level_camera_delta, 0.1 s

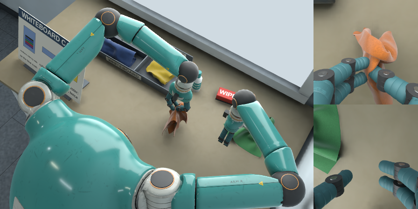R 299 1134 576, 0 100 -1, -60 -1 -80, 34, tips 0 -26 146, 12 25 147, -12 25 147. L 104 1116 688, -9 99 6, 79 10 -60, 0, tips 0 11 145, 12 -3 146, -12 -4 147. Base. Camera 1264, 2 85 53, 100 -3 0

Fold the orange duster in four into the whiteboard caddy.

R500500500500500500501t500500500i500500500m500500500 L502505498500500500500t500476487i500519490m500520489 B500500500
